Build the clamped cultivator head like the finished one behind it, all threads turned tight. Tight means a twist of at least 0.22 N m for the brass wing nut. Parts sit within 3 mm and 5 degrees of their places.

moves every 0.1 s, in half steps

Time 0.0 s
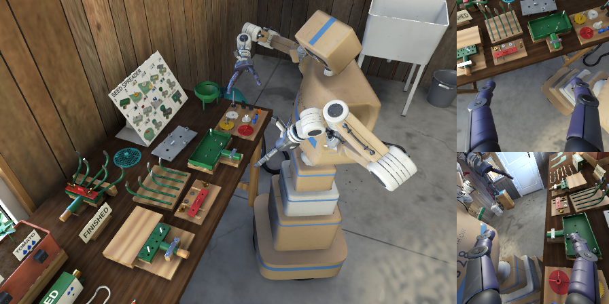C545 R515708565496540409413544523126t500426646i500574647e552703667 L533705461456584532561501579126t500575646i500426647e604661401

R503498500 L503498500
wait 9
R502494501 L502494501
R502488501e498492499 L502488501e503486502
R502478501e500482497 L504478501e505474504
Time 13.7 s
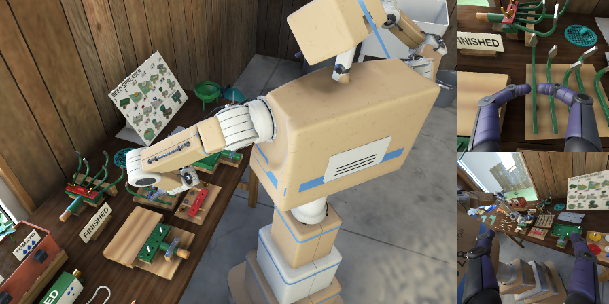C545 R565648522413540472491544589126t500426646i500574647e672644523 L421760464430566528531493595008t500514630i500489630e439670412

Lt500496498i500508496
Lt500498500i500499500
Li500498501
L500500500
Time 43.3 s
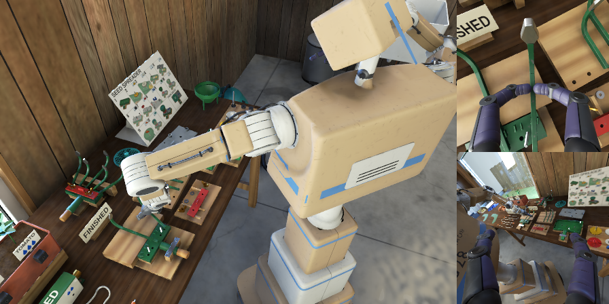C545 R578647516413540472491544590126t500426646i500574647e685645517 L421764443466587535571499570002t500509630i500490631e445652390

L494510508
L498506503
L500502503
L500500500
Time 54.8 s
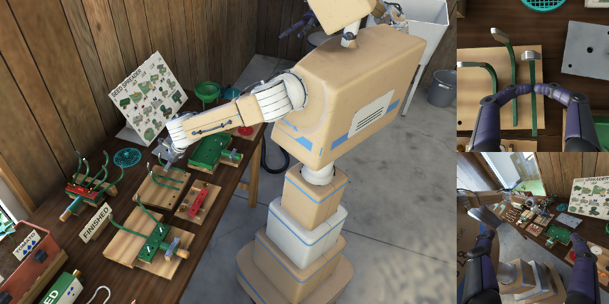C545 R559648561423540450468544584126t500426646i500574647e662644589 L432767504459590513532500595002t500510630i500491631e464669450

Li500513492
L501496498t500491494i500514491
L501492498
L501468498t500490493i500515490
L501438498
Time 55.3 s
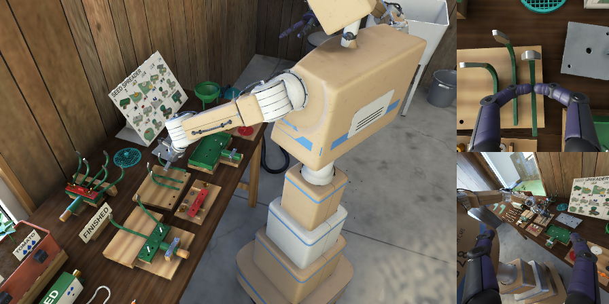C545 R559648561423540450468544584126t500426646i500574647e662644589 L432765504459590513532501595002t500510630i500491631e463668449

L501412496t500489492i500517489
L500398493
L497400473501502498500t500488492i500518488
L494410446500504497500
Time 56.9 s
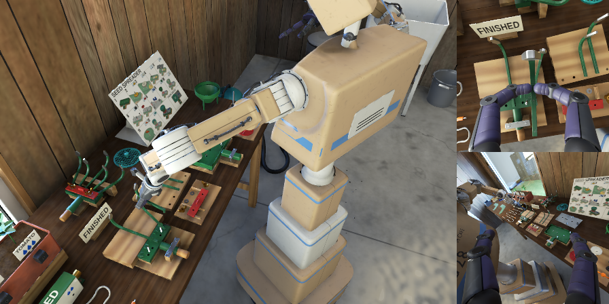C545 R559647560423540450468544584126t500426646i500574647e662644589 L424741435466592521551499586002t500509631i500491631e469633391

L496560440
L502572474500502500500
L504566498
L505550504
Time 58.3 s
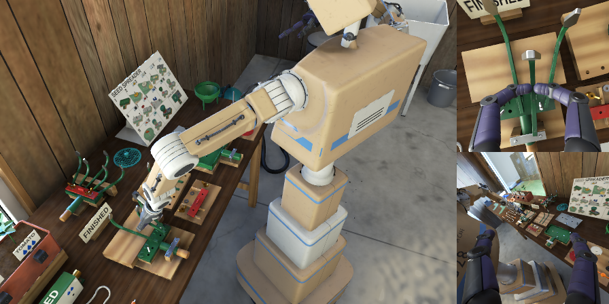C545 R559647561423540450469544584126t500426646i500574647e662644589 L423759428467592522554499584002t500509631i500491631e466643397

hold
L495506504
L486514509
L483518513500502500500
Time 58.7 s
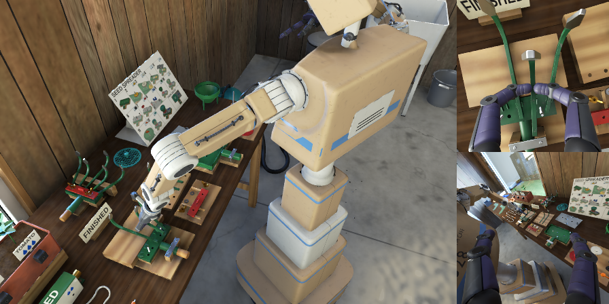C545 R559647561423540450469544584126t500426646i500574647e662644589 L421761429467592522554499584002t500509631i500491631e465645399

L483516513
L487514511
L492508507
L499504504
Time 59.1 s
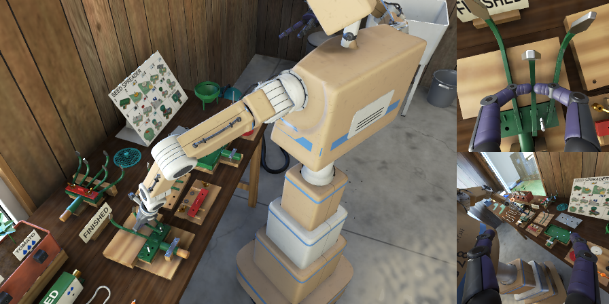C545 R559647561423540450469544584126t500426646i500574647e662644589 L418765431467592522554499584002t500509631i500491631e464650402

L502502501
L503502500
L501502498
L501502498
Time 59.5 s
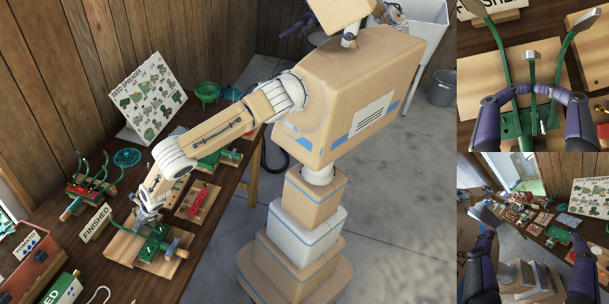C545 R559647561423540450469544584126t500426646i500574647e662644589 L418766431467592522554499584002t500509631i500491631e464651403

L502500497
L504500498t500482485
L504500498
L504502501
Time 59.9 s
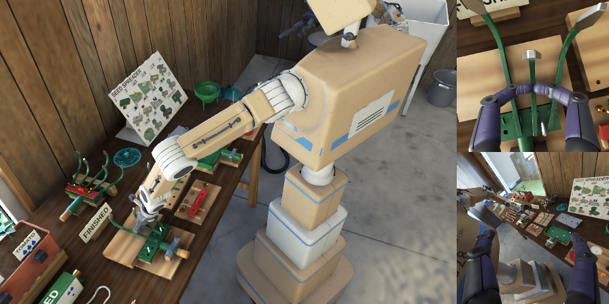C545 R559647561423540450469544584126t500426646i500574647e662644589 L418767431467592522554499584002t500510631i500491631e464652403

L503502502
L502502501
L500500500
L501500498
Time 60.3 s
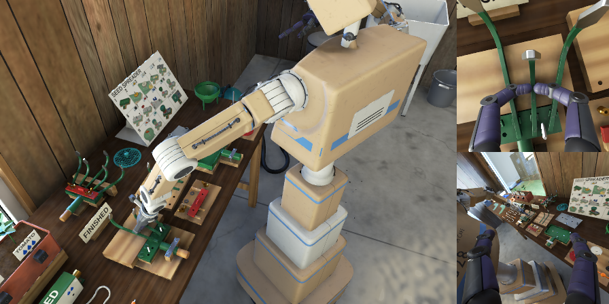C545 R559647561423540450469544584126t500426646i500574647e662644589 L418768431467592522554499584002t500509631i500491631e464653404

L504500498
hold
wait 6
Lt500490493i500515491
Lt500499500i500501500
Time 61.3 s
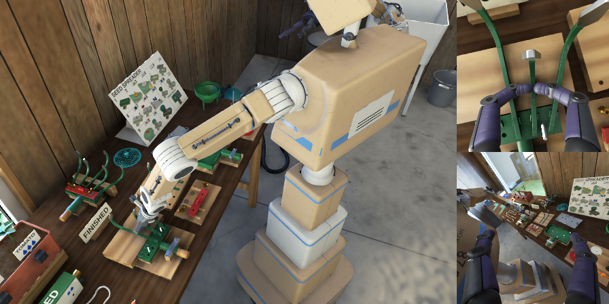C545 R559647561423540450469544584126t500426646i500574647e662644589 L418769431467592522554499584002t500510631i500491632e464653404

Lt500502500i500498500
Lt500504500i500496500
L503498500
Lt500502500i500498500
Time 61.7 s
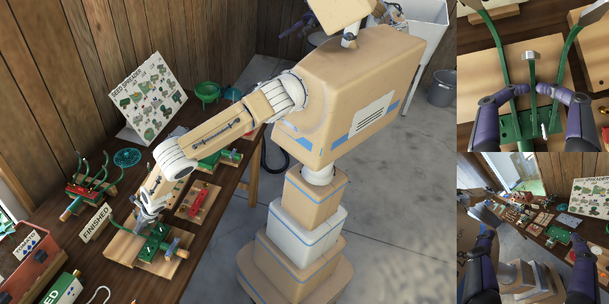C545 R559647561423540450469544584126t500426646i500574647e662644589 L418769431467592522554499584008t500513631i500488632e464653404

Lt500500499i500500499
Lt500499499
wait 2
L509470494
L517442490
L526422484
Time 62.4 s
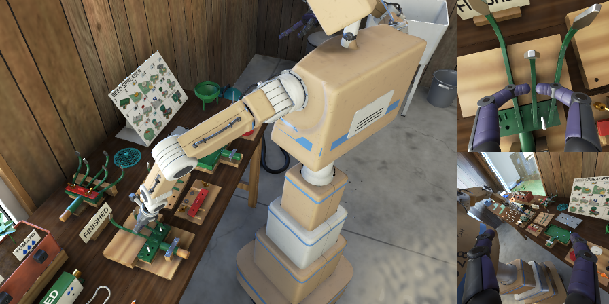C545 R558647561423540450468544584126t500426646i500574647e662644589 L419763430467592522554499584007t500512630i500489631e464648401

L532412484
L525400493502500501500
L515398513502498501500
L512424551503494502500
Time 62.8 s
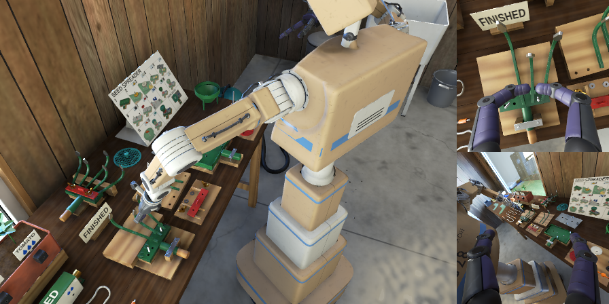C545 R559647560423540450468544584126t500426646i500574647e662645589 L424744429466591522554500584007t500512630i500489631e469633391

L513458584505490504500
L516482603505486506500
L519492610507484508500
L520498611506484509500
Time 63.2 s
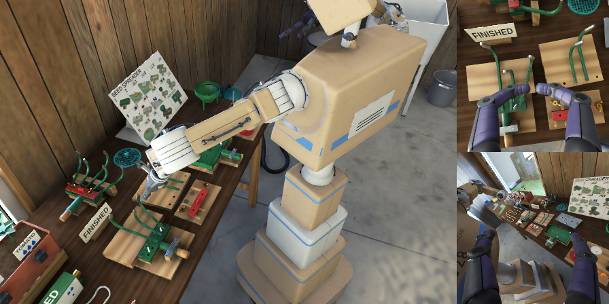C545 R559648561423540450469544584126t500426646i500574647e662645589 L427739449460589522546498589007t500512630i500488631e466636395

L521498607506486509500
L519498606506486509500e468550571
L519504606506486509500
L517524599504488508500
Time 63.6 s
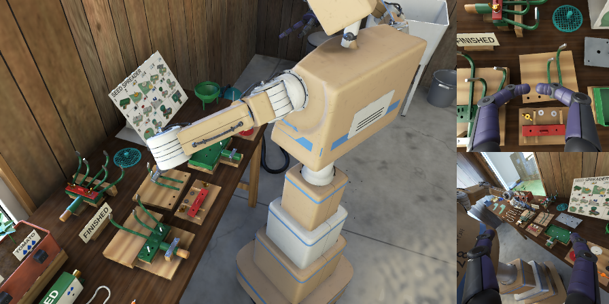C545 R559647561423540450469544584126t500426646i500574647e662644589 L430740471452585521537497593007t500512630i500488631e460647408

L517552579504490505500
L512568548502494504500
L510574520
L508562503
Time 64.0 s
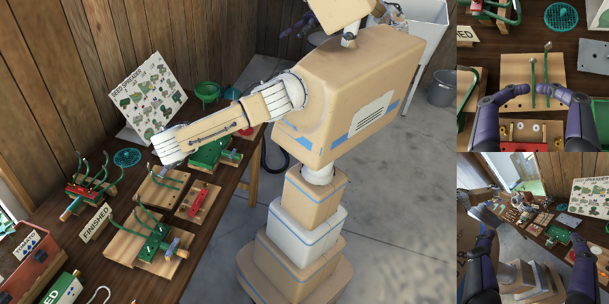C545 R559648561423540450469544584126t500426646i500574647e662644589 L432753483449584520532497595007t500512630i500488631e459658422

L503546500
L501526498
hold
hold
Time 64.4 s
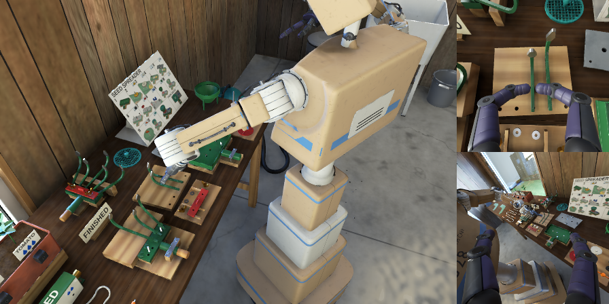C545 R559648561423540450469544584126t500426646i500574647e662644589 L432759483449584520532497595007t500512630i500488631e460662424

hold
hold
hold
L501498498
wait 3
L494512501
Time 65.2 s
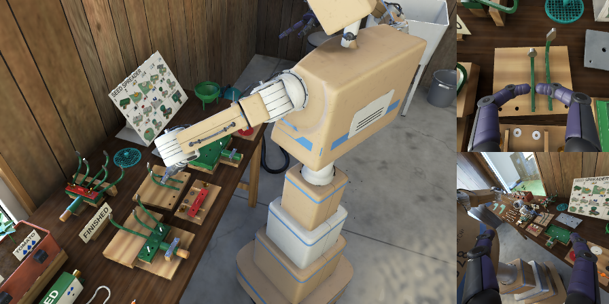C545 R559647561423540450468544584126t500426646i500574647e662644589 L432760483449584520532497595007t500512630i500488631e460662424

L485530504
L481542506500502500500
L480544507502504501500
L484542505
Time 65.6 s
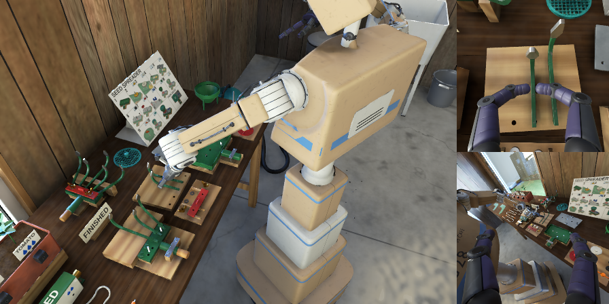C545 R559648561423540450469544584126t500426646i500574647e662644589 L428769485449584521534497594007t500512630i500488631e462667429

L490536503
L496526502
L498516499
L501508498
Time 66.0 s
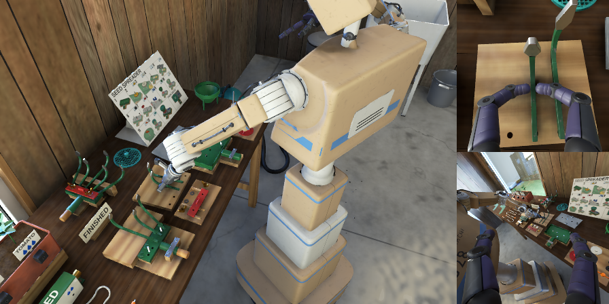C545 R559647561423540450469544584126t500426646i500574647e662644589 L426775485449583521534497594007t500512630i500488631e464671432

hold
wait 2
L500498500t500495500i500505500
hold
Li500505500
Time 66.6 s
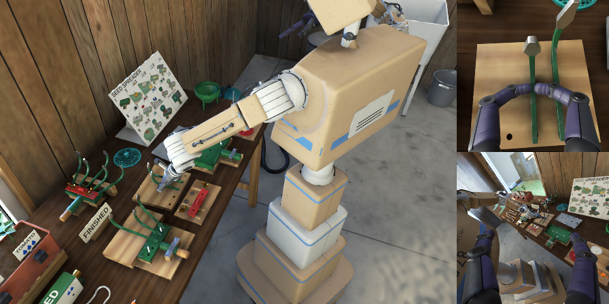C545 R559648561423540450469544584126t500426646i500574647e662644589 L426775485449583521534496594003t500510630i500490631e464671433

Lt500498498i500505497
Li500506496
Lt500497498i500507496
L502496501497498500500t500496498i500507496
L502494501493498502500
L503492500t500495497i500508495
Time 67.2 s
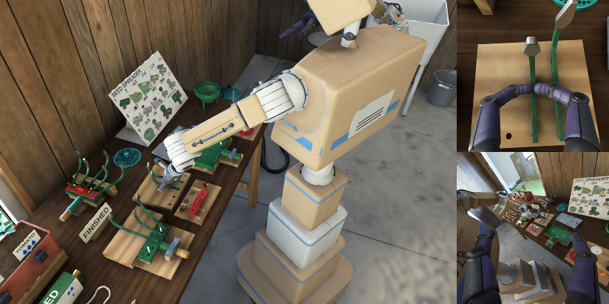C545 R559648561423540450469544584126t500426646i500574647e662644589 L426775485449584519533499594002t500510630i500491631e464672434

L501490498t500494497i500509495
L500486497t500494496i500510494
L501484498t500493496i500511494
L501478498t500493495i500512493
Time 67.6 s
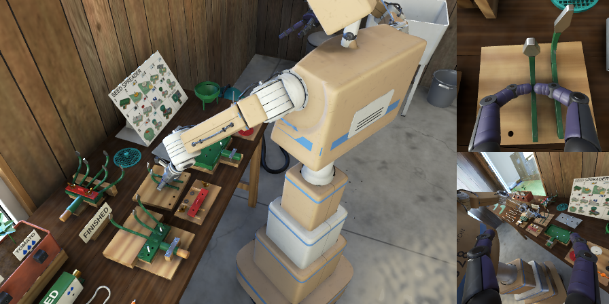C545 R559647561423540450468544584126t500426646i500574647e662644589 L426773485448583518533500594002t500510630i500491631e464670433

L503474500
L501470498t500492495i500513492
L503472500t500491494i500514491
L501480498
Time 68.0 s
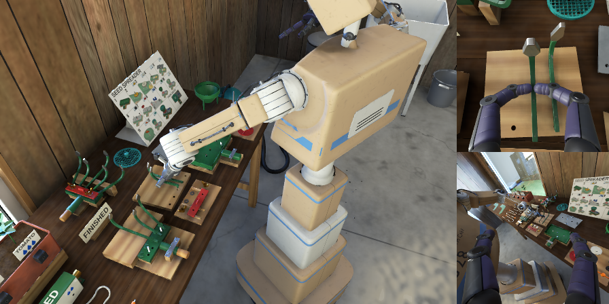C545 R559648561423540450468544584126t500426646i500574647e662644589 L426768485448583518533500594002t500510631i500491631e462667431

Lt500490493i500515490
Li500516490
Lt500489493i500517489
Lt500489492i500517488
Lt500488492i500518488
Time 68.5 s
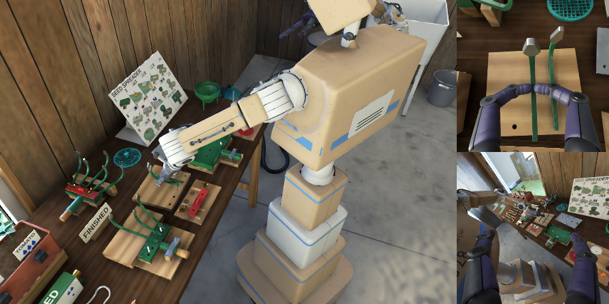C545 R559648561423540450468544584126t500426646i500574647e662644589 L426767485448583518533500594002t500510631i500491631e462667430

L503482500
L503456500t500487491i500519486
L501426498
L502406497t500486490i500521485
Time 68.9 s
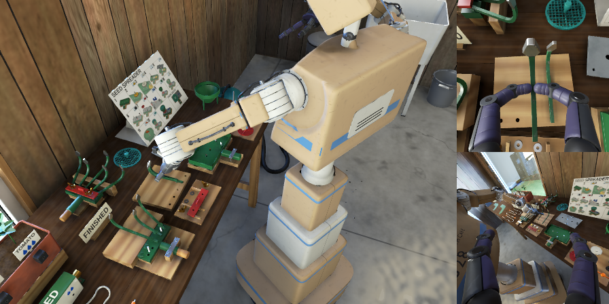C545 R559647561423540450468544584126t500426646i500574647e662644589 L426757485448583519533500594002t500510631i500491631e460663427

L499398484
L495402462t500486489i500522483
L492424433498498499500
L490460409498496499500t500485488i500523482
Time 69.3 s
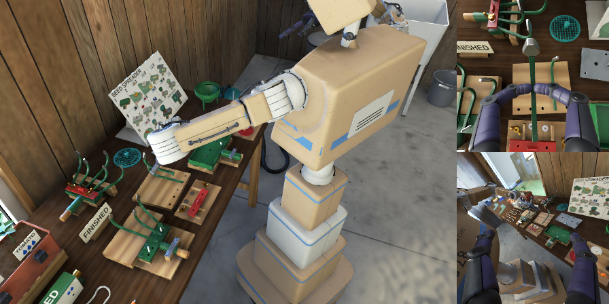C545 R559648561423540450468544584126t500426646i500574647e662644589 L425740476448584518533500595002t500510631i500491631e459651416

L486484391498494499500
L486496386500494500500t500484488i500525481
L488496387500494500500
L488496387500496500500t500483486i500526479
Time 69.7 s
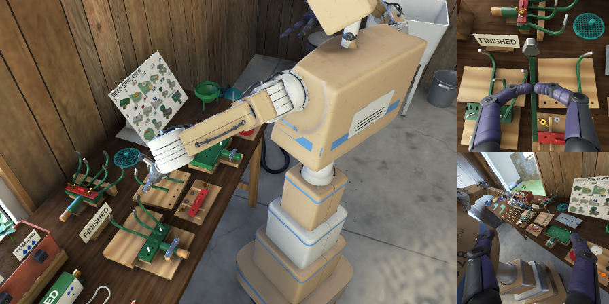C545 R559647561423540450468544584126t500426646i500574647e662645589 L422739452448584515528500596002t500510631i500491631e463642401

L487496389500496500500
L487496389500496500500
L488496387500494500500
L489496386
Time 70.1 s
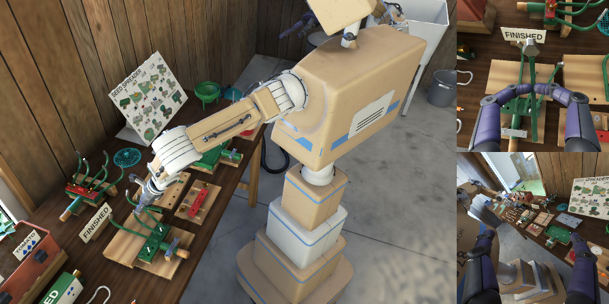C545 R559647561423540450468544584126t500426646i500574647e662645589 L419740429447584514525500597002t500510631i500491631e469633392

L489508393500496500500
L491528404500496500500
L493550425
L497568460500498500500
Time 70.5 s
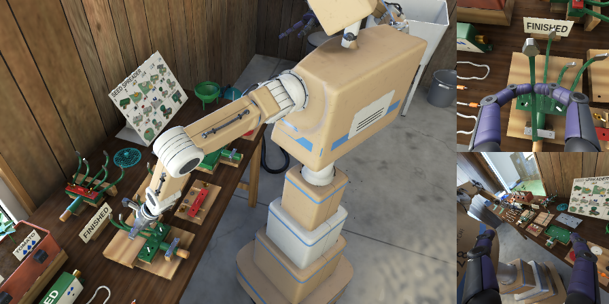C545 R559647560423540450469544584126t500426646i500574647e662645589 L416748411448584513523500597002t500509631i500491631e469633391

L501572486
L504558498
L506536499
hold
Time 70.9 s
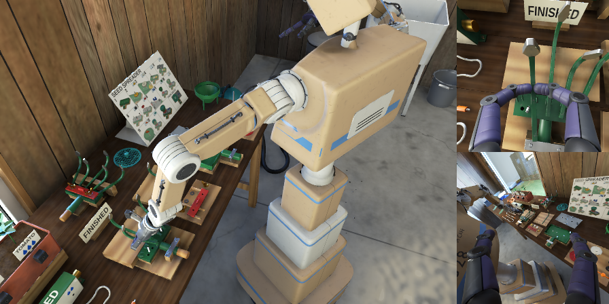C545 R559647561423540450469544584126t500426646i500574647e662645589 L416759411448584513523500597002t500509631i500491631e467644396

L504500501
L503496500
hold
hold
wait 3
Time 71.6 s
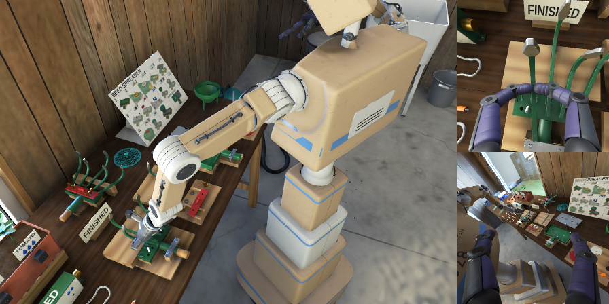C545 R559647561423540450469544584126t500426646i500574647e662645589 L416759411448584512523500597002t500509631i500491631e467645396

L493504502
L484514505
L480520507
L481518506502498501500
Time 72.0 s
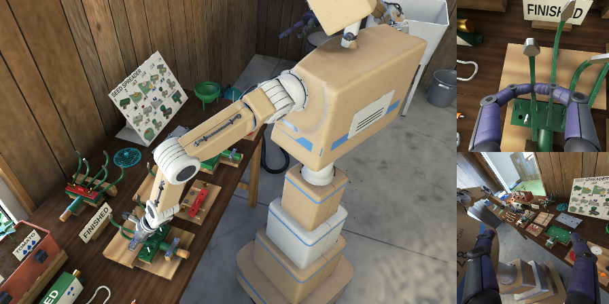C545 R559648561423540450469544584126t500426646i500574647e662645589 L413763412448584513523500597002t500509631i500491631e466649398

L485514504e495520521
L490508503
L496504502500500500500
L502504501
